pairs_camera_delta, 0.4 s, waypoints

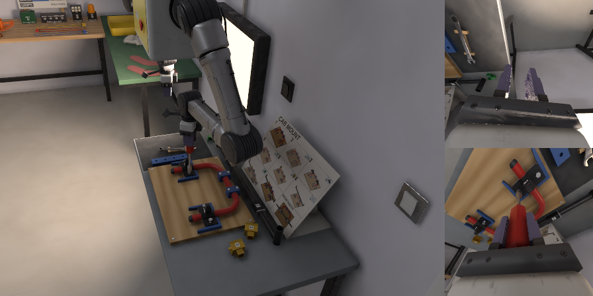R -127 -30 1377, -6 81 59, 19 -57 80, 29. L -264 -268 1692, -6 81 58, -9 -58 81, 28. Base. Camera 993, 6 -81 -58

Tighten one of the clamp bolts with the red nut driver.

R: position x=-1 y=-1 z=+1 rotation rx=+3.1 ry=-44.0 rz=-31.6 grip=-29 | L: position x=+0 y=+0 z=+0 | base forward=+0 left=+0 turn_left=+0.0
